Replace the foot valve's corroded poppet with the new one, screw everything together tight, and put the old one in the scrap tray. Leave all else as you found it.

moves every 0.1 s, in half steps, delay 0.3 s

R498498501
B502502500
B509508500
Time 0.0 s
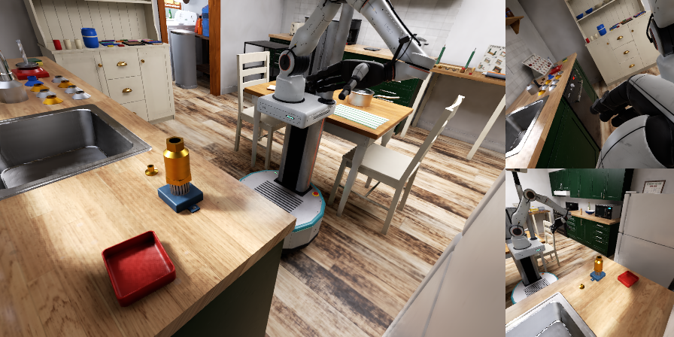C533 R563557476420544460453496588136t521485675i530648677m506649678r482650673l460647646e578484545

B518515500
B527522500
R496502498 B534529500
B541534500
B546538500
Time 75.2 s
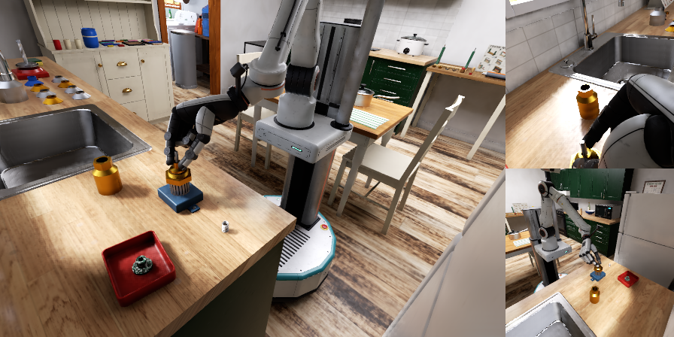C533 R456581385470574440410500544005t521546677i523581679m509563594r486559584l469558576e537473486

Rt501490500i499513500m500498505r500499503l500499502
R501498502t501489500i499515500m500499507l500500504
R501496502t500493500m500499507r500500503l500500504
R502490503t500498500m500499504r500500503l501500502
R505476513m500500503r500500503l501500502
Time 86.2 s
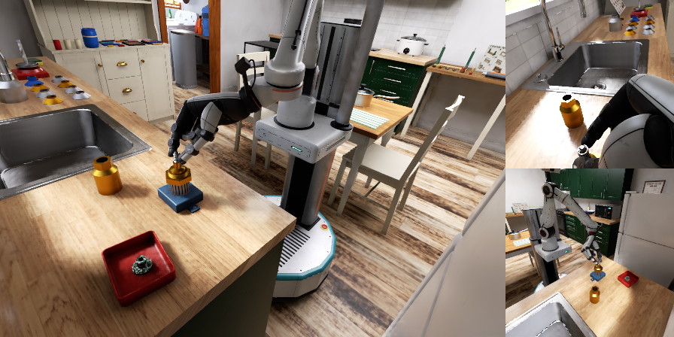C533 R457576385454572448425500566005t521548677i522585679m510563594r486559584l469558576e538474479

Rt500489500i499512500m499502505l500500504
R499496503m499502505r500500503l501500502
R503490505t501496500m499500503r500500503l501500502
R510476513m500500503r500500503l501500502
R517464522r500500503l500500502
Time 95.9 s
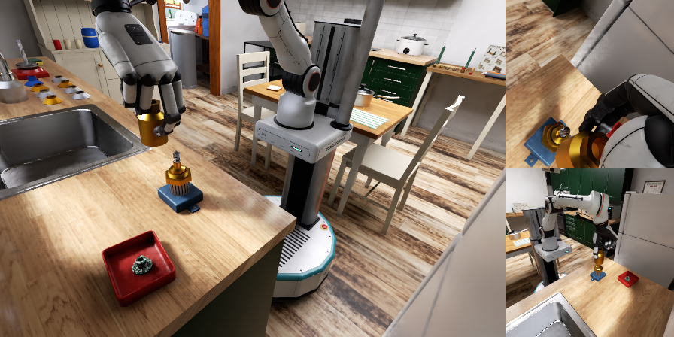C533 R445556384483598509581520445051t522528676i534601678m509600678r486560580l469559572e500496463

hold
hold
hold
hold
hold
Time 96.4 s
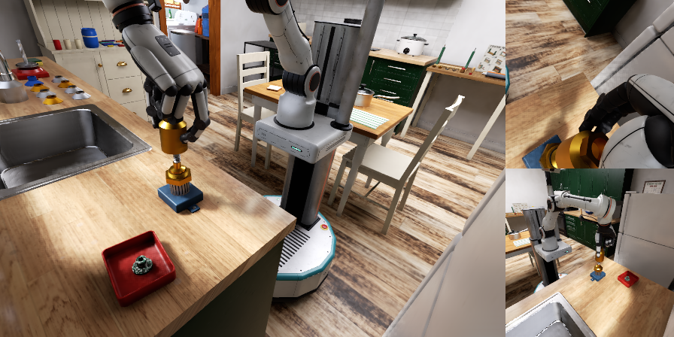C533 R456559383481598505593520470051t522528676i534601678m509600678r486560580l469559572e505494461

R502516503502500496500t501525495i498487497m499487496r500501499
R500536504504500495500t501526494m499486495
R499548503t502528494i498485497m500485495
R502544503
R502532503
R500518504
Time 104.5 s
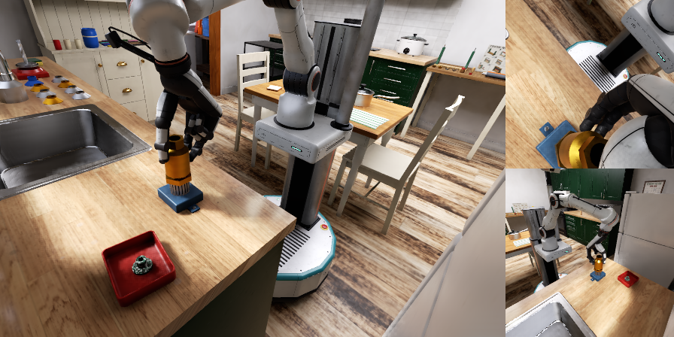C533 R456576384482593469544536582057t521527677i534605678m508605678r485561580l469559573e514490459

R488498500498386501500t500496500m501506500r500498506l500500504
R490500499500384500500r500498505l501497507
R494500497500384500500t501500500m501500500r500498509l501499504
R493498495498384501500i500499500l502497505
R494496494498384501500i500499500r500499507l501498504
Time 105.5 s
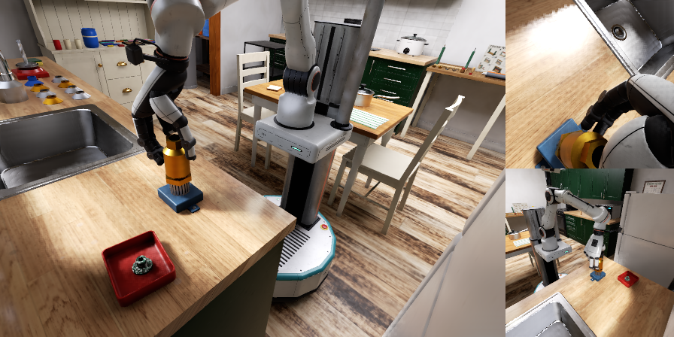C533 R455577384537592488414539532069t521521677i534611678m509612678r486557593l470555583e519483468

R504498495496416500500
R506498494497418499500
R507498496497418499500l501500500
R508498498497418499500
R509498499497418499500
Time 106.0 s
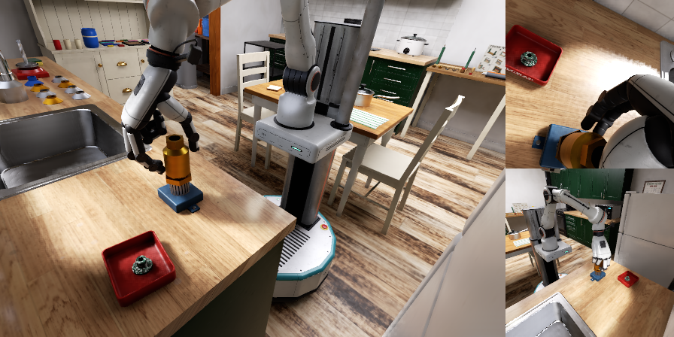C533 R455576383532593520420538453068t521522677i534611678m509612678r486557594l469555584e519482470

R509498499496418498500
R510498501498418497500
R511500503499416498500
R511500503499414498500
R510498506500414496500
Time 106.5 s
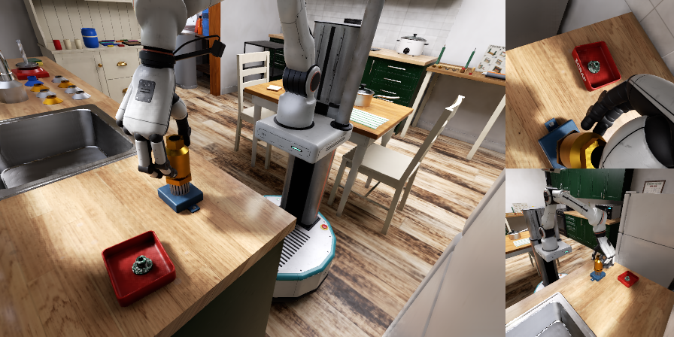C533 R456576383511593536471538412068t521522677i534611678m509612678r486557594l470555584e516484469

R508498507500412496500
R507498508499412498500t500503500i500497500m500497500
R508500509501410497500t500505500i500495500m500495500
R506500510501408497500t500505500i500495500m500495500
R504500507501428497500t500504500i500495500m500495500
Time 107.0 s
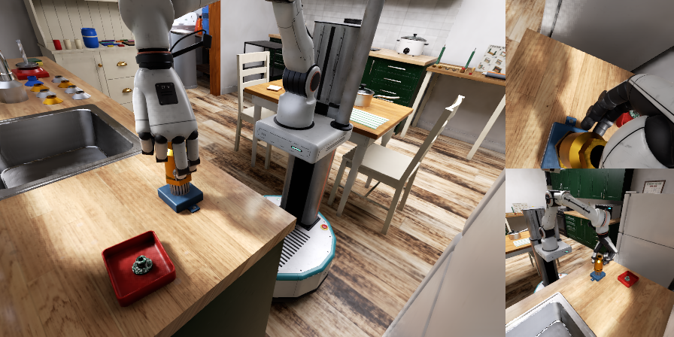C533 R456576383481593533544538419068t521522677i534611678m509612678r486557594l470555584e512487465

R503498505503468498500t500499500i500499500m500495500
Rt500501500m500499500
Rt501514498i499494499m500494498r500500498l500500498
Rt502528494i498487497m499489496r500500496l501500496
Rt502536491i498483496m499484494r500500496l501501496
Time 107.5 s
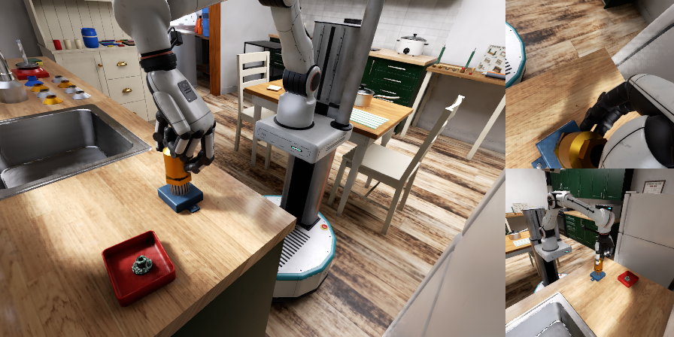C533 R456576384464593510588537471059t522525677i534605678m509606678r486557594l470555584e511490462

R502498503500500500500t502534492m499484495r500500496l501501496
R502498503t503535491i498483497m500482495r500500496l501501496
Rr500501496
Rr500501496l500501497
Rr500501496l500501497
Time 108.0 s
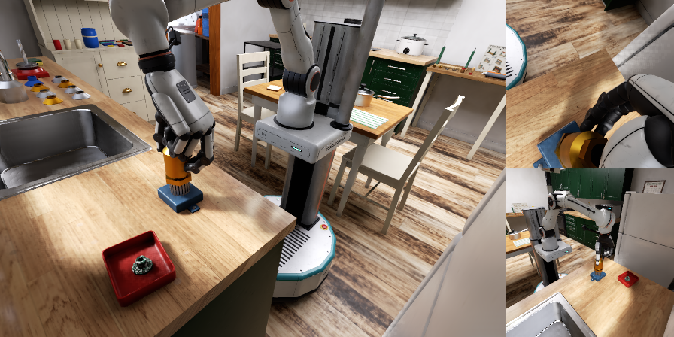C533 R456577384465593511588537471055t521528676i533603677m508605678r486557589l470556580e511491461

hold
R502498503501506502500r500501496l500501497
R500498500501540502500
R500498496502574503500
R497500495502590503500r499502499l500501499
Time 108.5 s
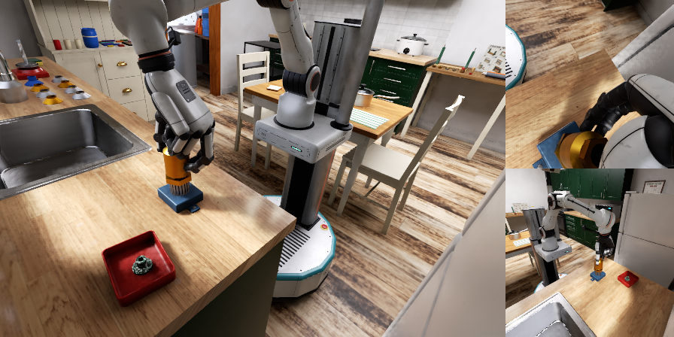C533 R456577384465593511589536471055t521528676i533603678m509605678r486558583l470558575e510491461

R497500495500594504500
R495500496500592504500
R495500499502588503500r500502499
R493498500502588503500
R494500501503586505500
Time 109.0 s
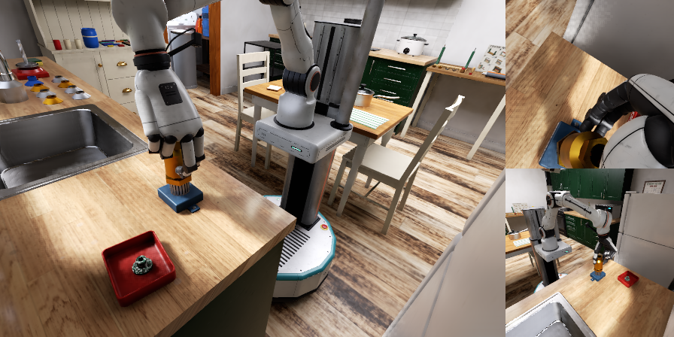C533 R456577383480593531554537424055t520528676i534603678m509605678r486560580l469559572e511488464

R494500501503586505500
R495500503504586502500
R495500503505584501500
R493500504505584501500
R496500505505582501500
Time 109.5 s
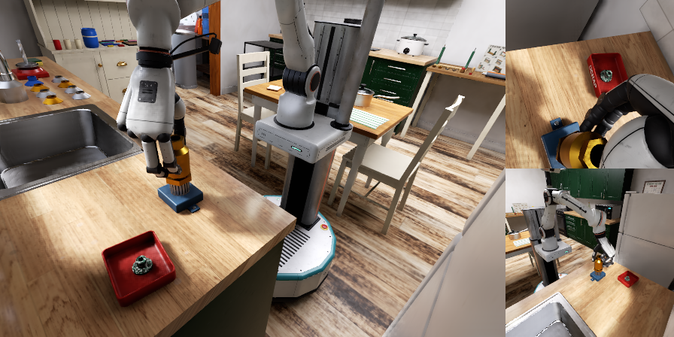C533 R456577383509593535481536409055t520528676i534603678m509605678r486561579l469559572e515484469

R497498506505584501500
R497498506504586500500
R498500508505586497500
R499500510505592497500
R499500510505594497500t506535491
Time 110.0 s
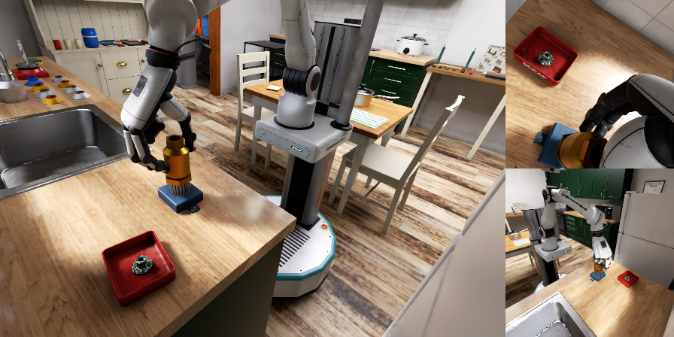C533 R455577383530593521426536444055t520528676i533603678m509605678r486561579l469559572e519481472

R502500511505600497500
R502500511502608496500
R504500511501612495500
R506500510501614495500
R508500507501616495500
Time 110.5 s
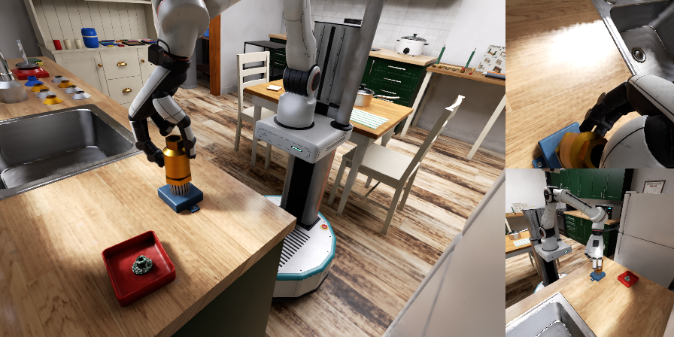C533 R455577384534593487411536528055t521528676i534603678m509605678r486561579l469559572e521481470

R510500506500618496500
R509500504498618497500
R510500501498614497500
R507498500498594497500t503522496i499490498m500489497
R504498502496552498500t500504500i500498500m500498500
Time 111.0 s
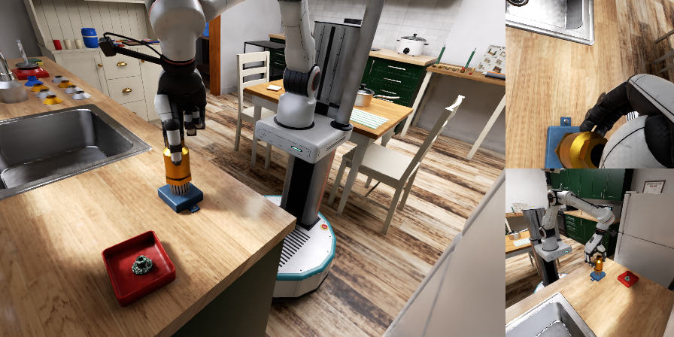C533 R455577384509593464474537589055t521528676i534603678m509605678r486561579l469559572e518486463

R500496504t500499500i500501500m500501500
Rt500499500i500501500m500502500
R497498502497482499500t501499500i500502500m500502500
R493498504497438499500t501498500i500502500m500503500
R490498503497402499500t501494500i500506500m500506500r500498503l501498503
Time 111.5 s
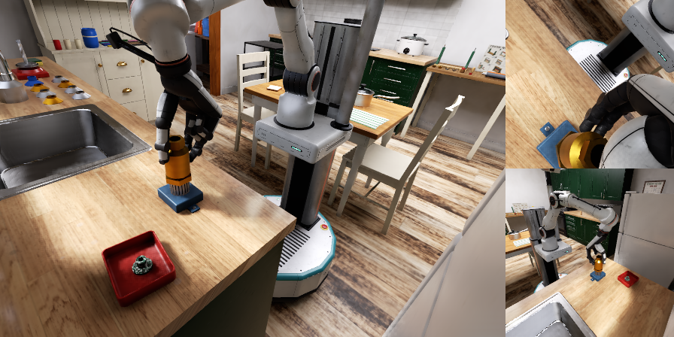C533 R456577385482593468544537582058t520526677i534604678m509605678r486561579l469559572e514490460

R489498502500388500500t500496500i500506500r500499505l500498505
R490498499500384500500t500498500i500504500m500502500r500497510l501497508
R493498495500384500500i500501500m500499500l501498507
R494498494498384501500t500501500r500501505l501500504
R495500491498386501500r500500503l501500502
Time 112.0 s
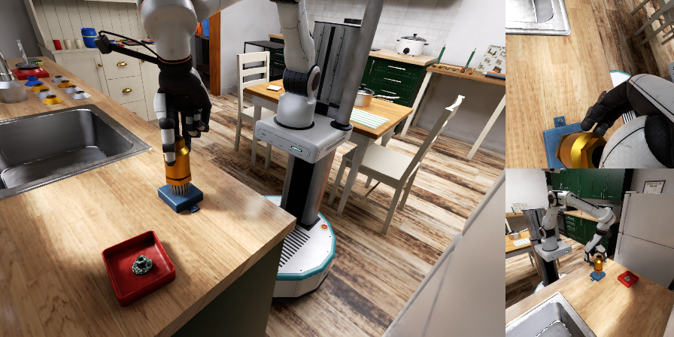C533 R455577385501592462498538592067t521522677i534609678m509611678r486560581l469558574e517487463

R496498493497390502500r500500503l500500503
R498498492497396502500r500498503
R500496493497402502500l500500502
R502496492497406502500r500499501
R505498493497412502500
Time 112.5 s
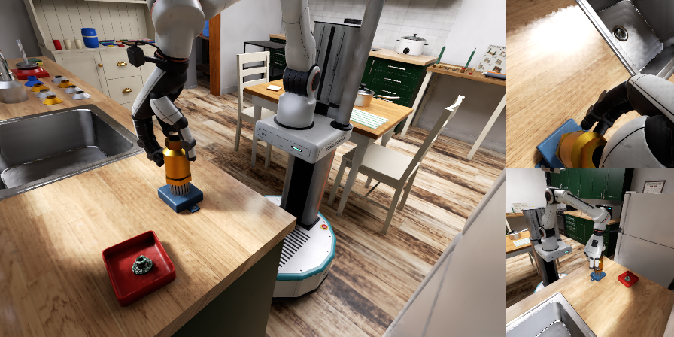C533 R455577384537592488413539531069t521522677i534612678m509612678r486558592l470556582e519483468

R506498494498414501500
R507498496497416499500
R507498496497416499500
R508498498496418498500
R509498499496420498500
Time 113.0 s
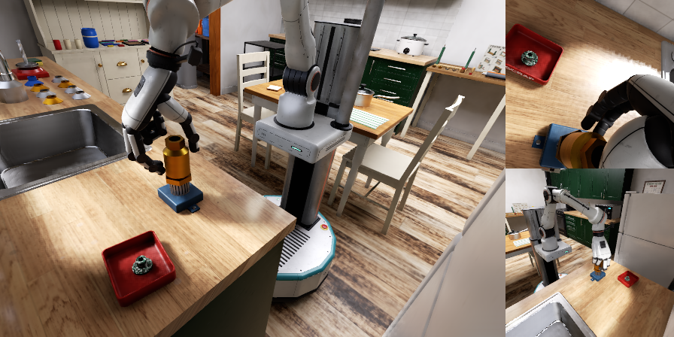C533 R455577383534593518417538459069t521522677i534612678m509611678r486557594l469556584e519482470

R507498500497420499500
R510498501497416499500
R511500503498416497500
R509500504498416497500
R507498505499416498500
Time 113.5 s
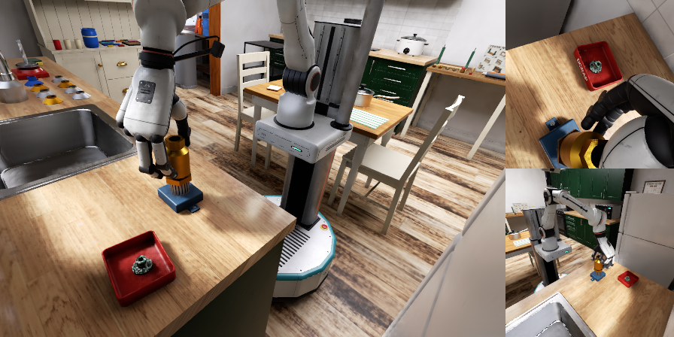C533 R456577383511593536472538412069t521522677i534612678m509611678r486557594l469556584e516484469

R508498507501412497500
R509498508501412497500t500503500i500496500m500496500
R508500509501410497500t500505500i500495500m500495500
R506498510501408497500t500505500i500495500m500495500
R504500507502432499500t500505500i500495500m500495500
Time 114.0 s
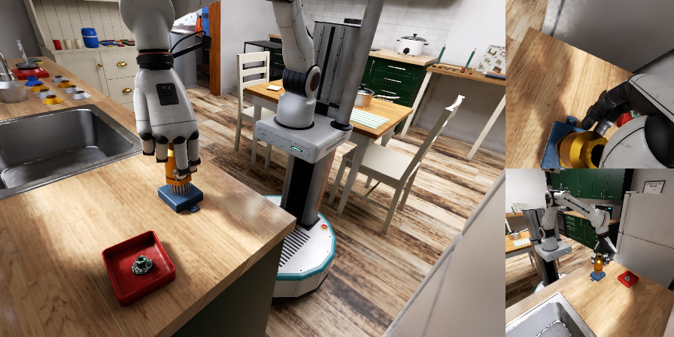C533 R456577384478593530552538424069t521522677i534612678m509611678r486557594l469556584e512487465

R502500503503470498500t500499500i500495500m500499500
Rt500501500i500499500m500499500
Rt500515498i499494499m500493498r500500498l501500498
Rt502529494i498488497m500487496r500500496l501501496
Rt502536491i498483497m500483495r500500496
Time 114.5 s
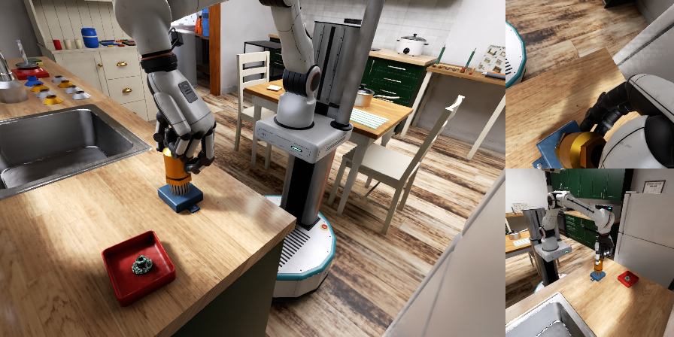C533 R457577384464593510588538472059t522525677i534605678m509606678r486557594l469556584e511490462

R501498502500510500500i498484497r500500496l501501496
R500498500501544502500t502535491i498482497m500482495r500500496l501501497
R500498496502578503500i498483496r500500496l501501497
R497498495502590503500r500501496l500501497
R495498496500590504500
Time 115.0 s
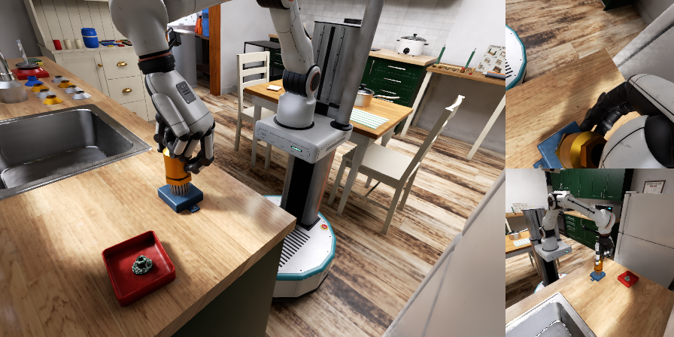C533 R456577384465593512588537471055t522528677i534604678m509605678r486557590l470557581e510491461

R494498497500590504500t504536491r499501496l500501497
R494498497500590504500
R493498500502588503500m499482495r499501497l500501497
R493498500503586505500
R494498501505586504500t505536491r500502498
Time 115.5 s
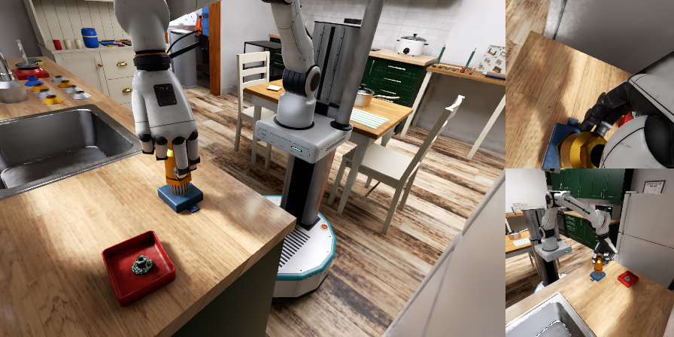C533 R456577383486593534540536416055t520528677i534603678m509605678r486558583l470558575e512487465

R493498504505584504500
R493498504504584502500
R494498506504582502500
R494498506505584501500
R495498507506584499500
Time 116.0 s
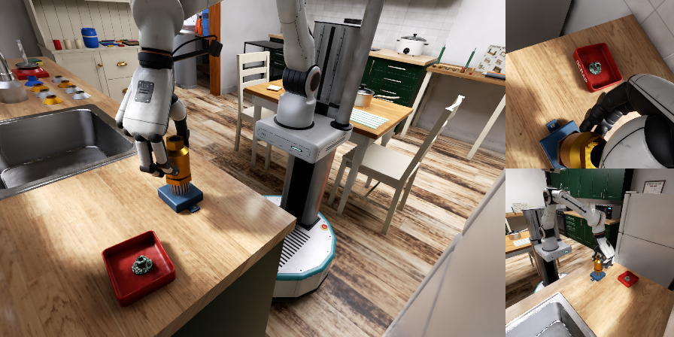C533 R456577383515593533465537414055t521528677i534603678m509605678r486560580l469560572e516483470

R495498507504586500500
R498498508504586500500
R499498510505590497500
R499498510505596497500
R502498511505600497500
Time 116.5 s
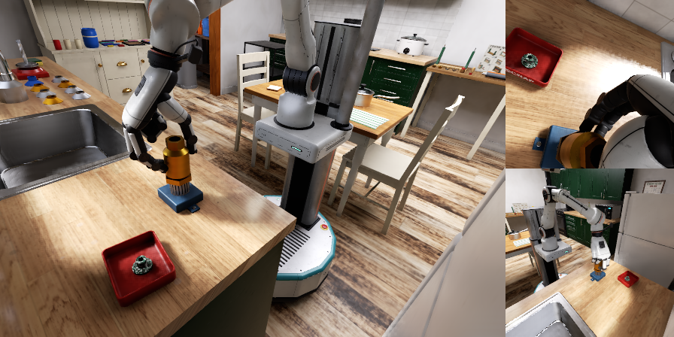C533 R455577383534593512414536465055t522527677i534603678m509604678r486560580l469560572e520481472

R504498511502606496500
R504498511501612495500
R508498509501614495500
R509498508501614495500
R510498506500616496500
